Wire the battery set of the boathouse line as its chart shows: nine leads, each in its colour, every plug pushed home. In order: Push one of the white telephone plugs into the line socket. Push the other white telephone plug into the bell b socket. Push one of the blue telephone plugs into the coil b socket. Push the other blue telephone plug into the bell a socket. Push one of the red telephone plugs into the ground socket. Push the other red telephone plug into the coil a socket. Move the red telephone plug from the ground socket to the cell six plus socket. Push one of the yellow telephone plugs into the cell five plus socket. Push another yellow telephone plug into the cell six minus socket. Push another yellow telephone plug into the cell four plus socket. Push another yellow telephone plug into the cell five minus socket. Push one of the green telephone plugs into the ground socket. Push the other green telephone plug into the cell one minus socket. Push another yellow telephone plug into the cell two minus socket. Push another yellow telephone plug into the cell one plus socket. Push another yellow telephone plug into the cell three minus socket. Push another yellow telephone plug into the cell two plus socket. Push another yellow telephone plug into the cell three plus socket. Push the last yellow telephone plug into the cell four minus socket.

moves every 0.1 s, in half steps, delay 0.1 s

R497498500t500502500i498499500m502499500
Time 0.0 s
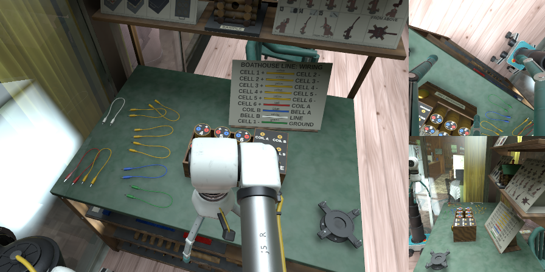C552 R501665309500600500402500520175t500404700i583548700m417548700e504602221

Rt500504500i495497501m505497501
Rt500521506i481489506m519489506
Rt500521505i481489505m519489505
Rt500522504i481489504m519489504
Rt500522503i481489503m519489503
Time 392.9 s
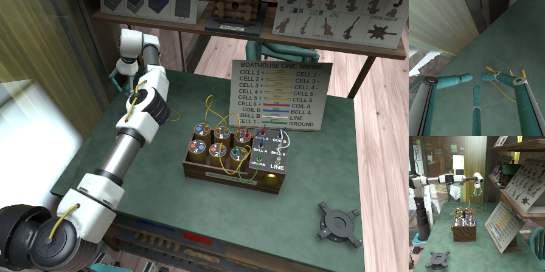C552 R405705480466593515594534506022t500483700i515508700m485508700e456637383

R497510497e500528506
R497514497e500522506
R499522499e500526506
R497520497e500524506
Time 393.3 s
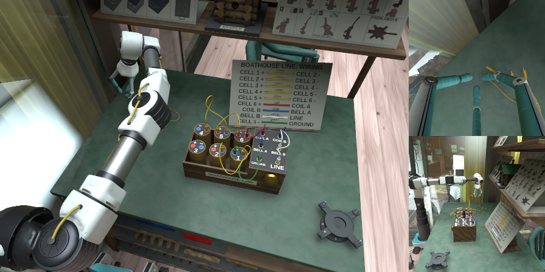C552 R405707480466593515594534506022t500483700i515508700m485508700e457640383

R497520497e502534507
R497514497e500520506
R497520497e503528506
R499530499e506538508
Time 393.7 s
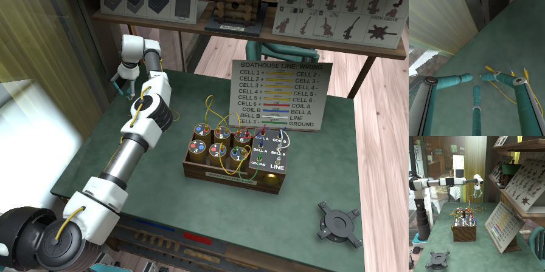C552 R405711480466593515594534506022t500483700i515508700m485508700e458644383

R499542499e510554509
R500548497e513560509
R497540497e510552509
R497536497e509548511
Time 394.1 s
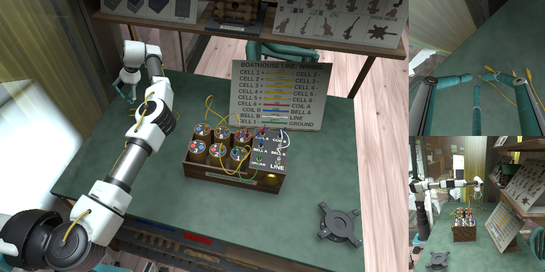C552 R405717480466593515594534506022t500483700i515508700m485508700e460650384

R497540497e512554511
R499544499e513560512
R498544496e516562512
R498536496e516558512
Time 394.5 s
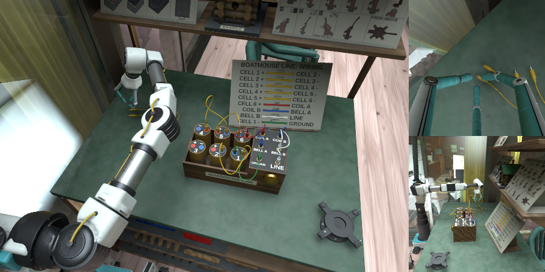C552 R405724480466593515594534506022t500483700i515508700m485508700e462658385

R496528496e516556512
R497516497e510548512
R497504497
hold
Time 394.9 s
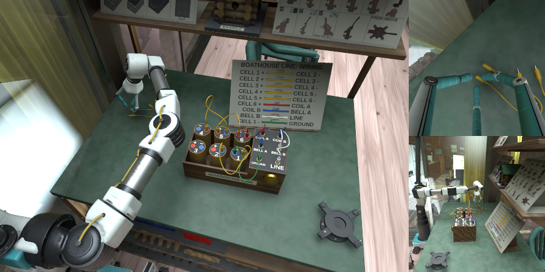C552 R405730480466593515594534506022t500483700i515508700m485508700e465667386

R497496494
hold
hold
R503514503490498499500
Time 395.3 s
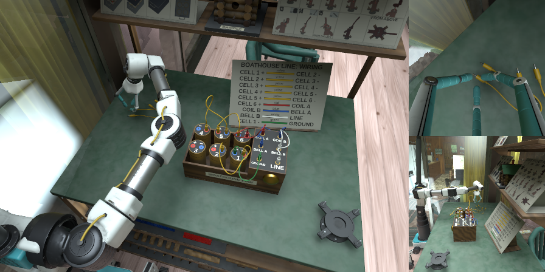C552 R405729480466593515594534506022t500483700i515508700m485508700e466668386

R507526504480496498500
R510538507474494498500
R512538505474494498500
R507524501483496498500
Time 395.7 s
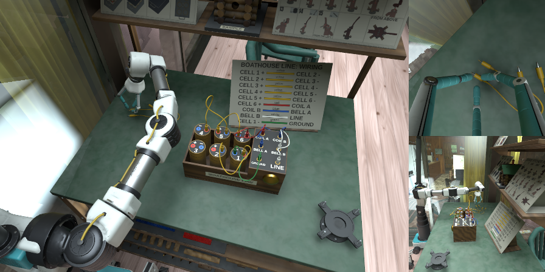C552 R407733480466594506594534505022t500483700i515508700m485508700e459671390

hold
hold
R498500496
hold
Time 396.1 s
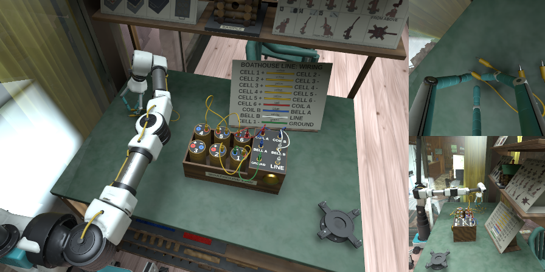C552 R408736480467594498594534504022t500483700i515508700m485508700e452673393

hold
R488518495
R481536494
R480544492
R487536496
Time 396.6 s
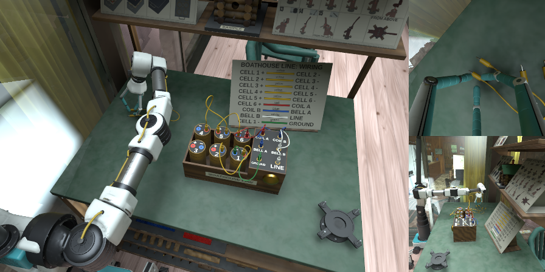C552 R407739480467594499594533504022t500483700i515508700m485508700e452674393

R494524497
R497520497
R497514497
R496506496
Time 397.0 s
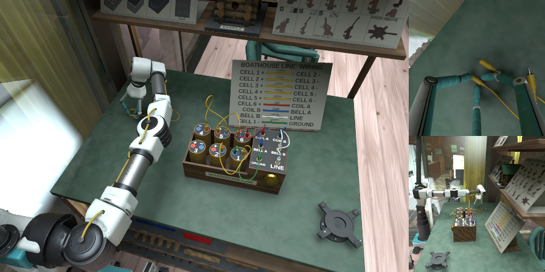C552 R405744479467594499594533504022t500483700i515508700m485508700e452677393

R493506496
R490506496i501501500m500501500
hold
hold
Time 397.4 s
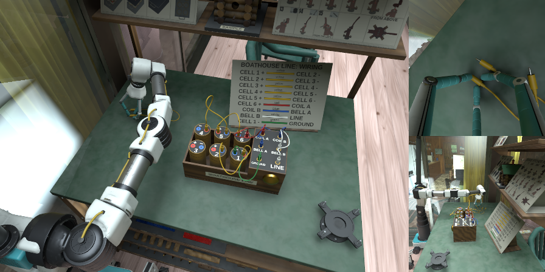C552 R405744479466594499594534504021t500482700i514508699m485508699e452677393

Rt500501500
Ri501501501m499501501
hold
Rm498501501
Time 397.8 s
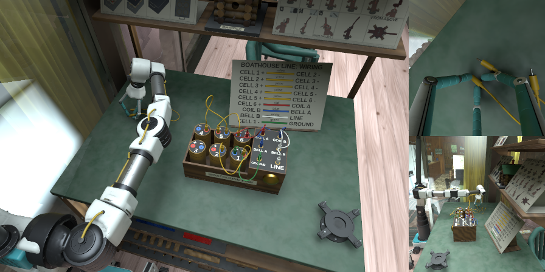C552 R405744479467594499594533504021t500482700i515508699m486509699e452677393

hold
Ri497498501m503497501
hold
Ri497498501
